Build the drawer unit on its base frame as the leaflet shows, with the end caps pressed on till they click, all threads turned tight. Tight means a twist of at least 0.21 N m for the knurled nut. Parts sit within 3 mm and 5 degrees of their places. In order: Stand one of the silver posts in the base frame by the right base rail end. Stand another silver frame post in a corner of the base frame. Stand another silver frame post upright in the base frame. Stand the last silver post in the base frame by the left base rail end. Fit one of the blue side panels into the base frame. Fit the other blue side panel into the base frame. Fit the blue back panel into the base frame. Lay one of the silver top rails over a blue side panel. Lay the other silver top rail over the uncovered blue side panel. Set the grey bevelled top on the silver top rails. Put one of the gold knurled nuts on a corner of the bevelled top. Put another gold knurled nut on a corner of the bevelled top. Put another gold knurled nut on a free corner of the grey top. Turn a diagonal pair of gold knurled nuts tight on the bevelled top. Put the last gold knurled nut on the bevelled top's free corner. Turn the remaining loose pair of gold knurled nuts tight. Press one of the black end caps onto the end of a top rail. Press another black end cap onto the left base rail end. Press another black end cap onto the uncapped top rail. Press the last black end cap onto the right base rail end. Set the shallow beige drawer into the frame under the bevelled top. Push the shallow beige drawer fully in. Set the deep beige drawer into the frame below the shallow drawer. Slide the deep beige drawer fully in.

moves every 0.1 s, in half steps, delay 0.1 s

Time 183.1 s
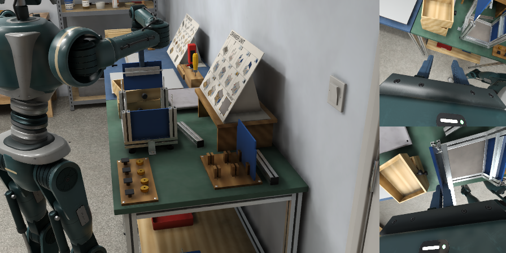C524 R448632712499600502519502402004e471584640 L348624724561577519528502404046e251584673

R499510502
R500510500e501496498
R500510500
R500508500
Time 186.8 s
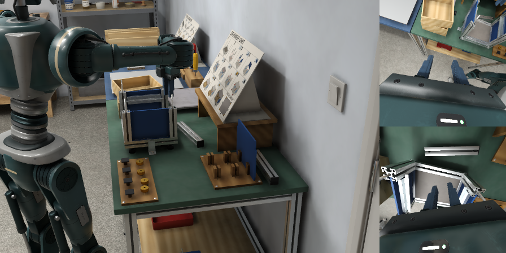C524 R479656683499600502562503422025e492594608 L348624724561577519528502404046e251585673

R596502407498456499500e519490403
R596502407500456500500e512488413
R597502410500456500500
R598502408500456500500
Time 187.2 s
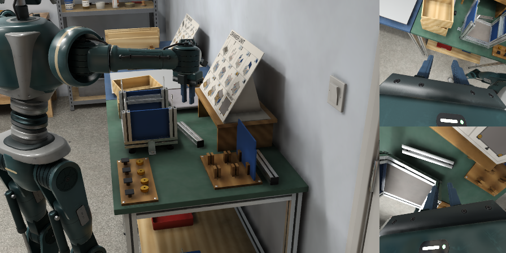C524 R499656663499600502583502444025e496592588 L348624724561577519528502404046e251584673

R597502410498456499500
R597502410498456499500
R595502409500456500500
R595502409500456500500
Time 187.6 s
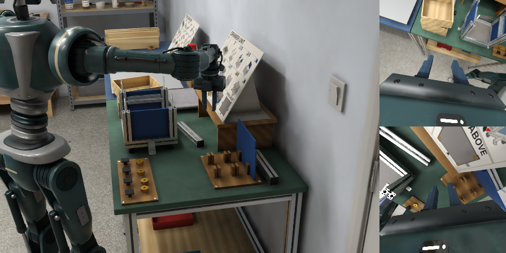C524 R520656644500600502596501473025e496592573 L348624724561577519528502404046e251584673

R595502409501456498500
R592502414499458497500e495490473
R582500422498462499500e497492489
R562498442500472500500
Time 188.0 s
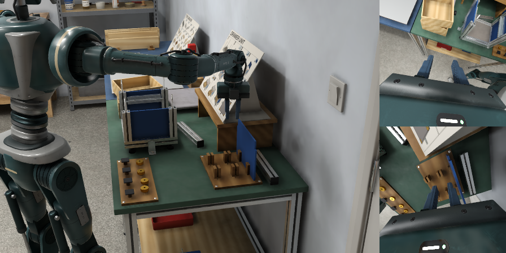C524 R539657625500600502600500503025e494592564 L348624724561577519528502404046e251584673

R542502460500480500500
R522502481
hold
hold
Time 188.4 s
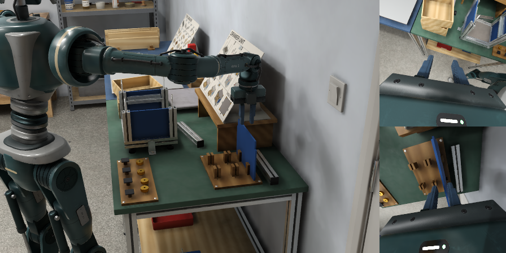C524 R549657615500600502598500518025e494592564 L348624724561577519528502404046e251584673

hold
hold
R502516501
R502534501
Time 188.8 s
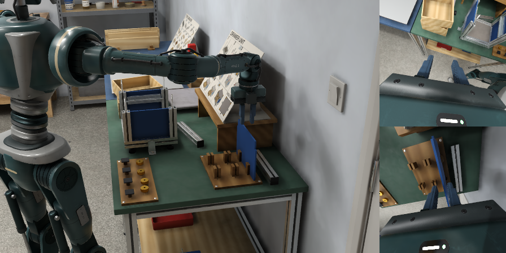C524 R549657615500600502598499518025e494592564 L348624724561577519528502404046e251584673

R500548500
R500552500
R500548500
R500538500
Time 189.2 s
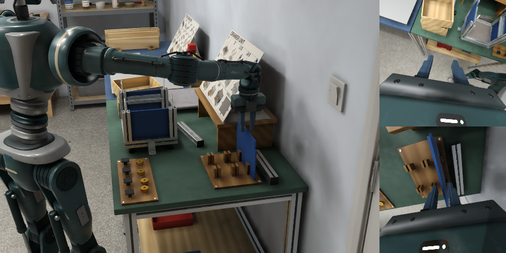C524 R549666616500600502598499518025e494594566 L348624724561577519528502404046e251584673

R500520500
hold
hold
R500500500500500500476
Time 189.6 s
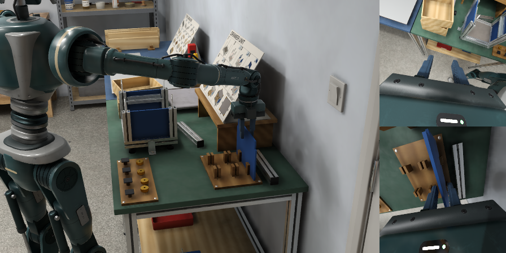C524 R549671616500600502598499518025e494596567 L348624724561577519528502404046e251584673

hold
hold
hold
hold
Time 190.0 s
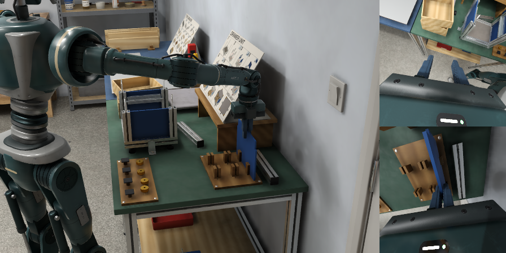C524 R549671616500600502598499518005e494596567 L348624724561577519528502404046e251584673

hold
R500496500
R500476500
R500452500
R496430500
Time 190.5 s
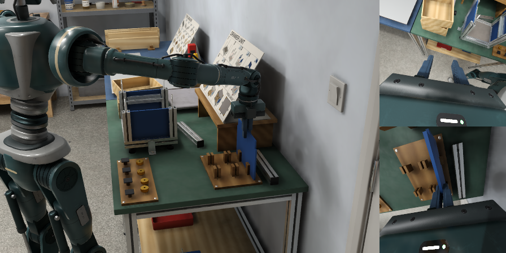C524 R549669616500600502598499518005e494595567 L348624724561577519528502404046e251584673

R491416499
R479398496
R464384494
R456376491
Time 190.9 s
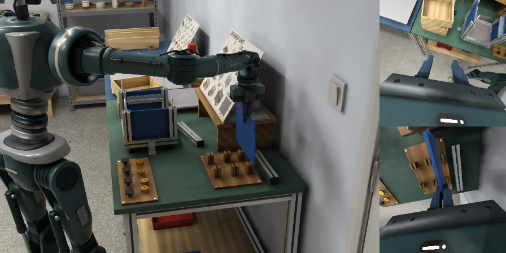C524 R547652615500600502598499518005e493591562 L348624724561577519528502404046e251584673

R453374492
R451374495
R445380505e494476491
R429398526
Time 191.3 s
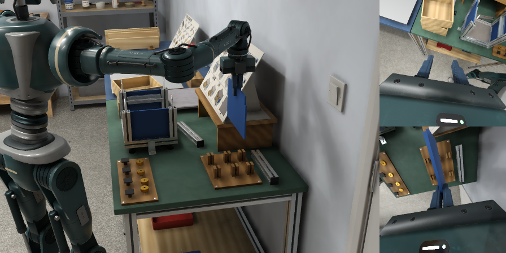C524 R537627613501600502598499518005e491587555 L348624724561577519528502404046e251584673

R416422551
R405456575
R404480588
R400496595
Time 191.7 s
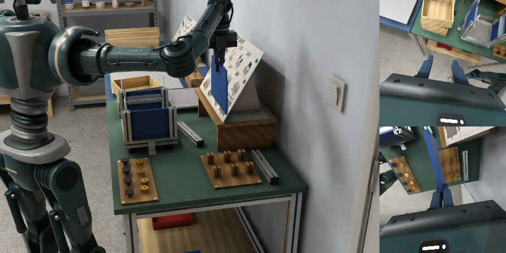C524 R521610622501600502598499518005e492583558 L348624724561577519528502404046e251584673

R402500596e513482565
R402500596
R404498596
R406500597
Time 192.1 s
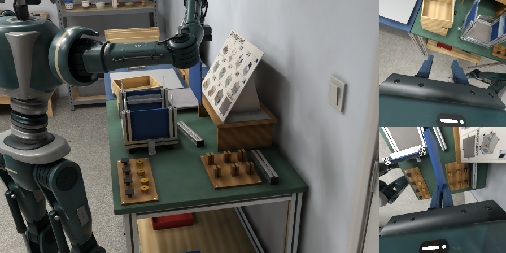C524 R501609642500600502598500518005e495580571 L348624724561577519528502404046e251584673

R409500599e498484600
R422500609e489478607
R439498615
R457500617
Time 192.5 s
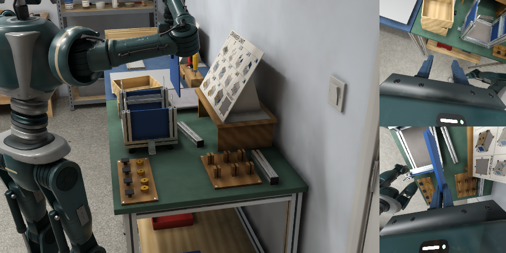C524 R483610663499600502598501518005e495577592 L348624724561577519528502404046e251584673

R472506608
R486524583
R494542551
R499558521
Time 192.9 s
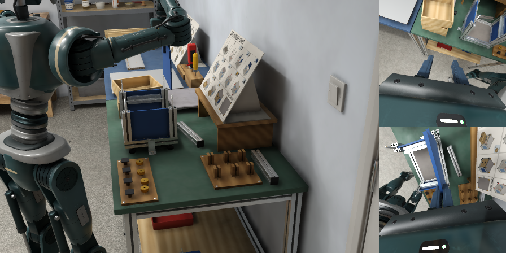C524 R475611685499600501598501518005e489575613 L348624724561577519528502404046e251584673

R501562506
R503558499
R501548498e504516498
R501528498
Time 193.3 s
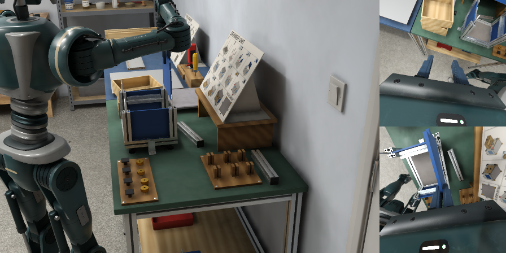C524 R475624688499600502598501518005e489581614 L348624724561577519528502404046e251584673

hold
hold
hold
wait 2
R499504502
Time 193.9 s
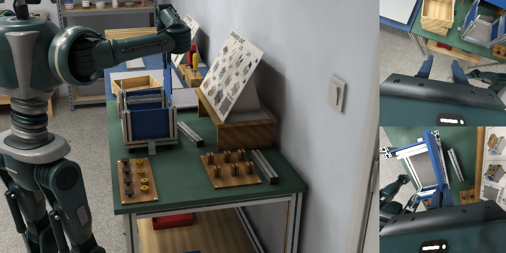C524 R475628688499600502598501518005e489582614 L348624724561577519528502404046e251584673

R497508501
R498510499
R500510500
R500510500
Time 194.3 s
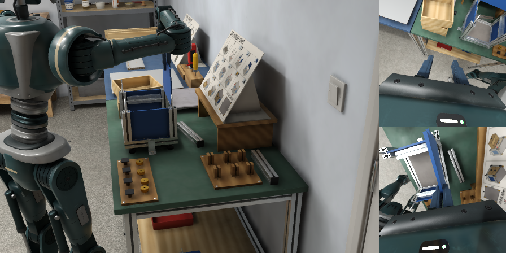C524 R475629688499600502598501518005e490583614 L348624724561577519528502404046e251584673

R500510500
R500506500
hold
hold
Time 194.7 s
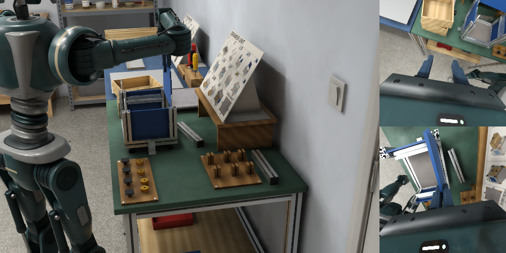C524 R475631688499600502598501518005e490584614 L348624724561577519528502404046e251584673

hold
R500518500
R500540500
R501564498
R500574500
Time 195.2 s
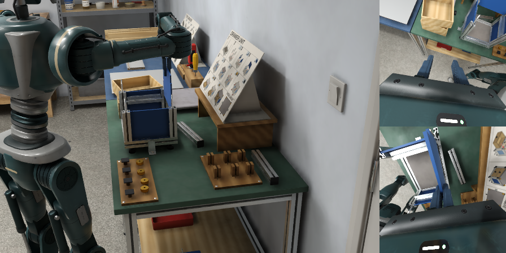C524 R475637688499600502598501518005e490586614 L348624724561577519528502404046e251584673

R498580499e500528500
R500576500
R500562500
R500544500
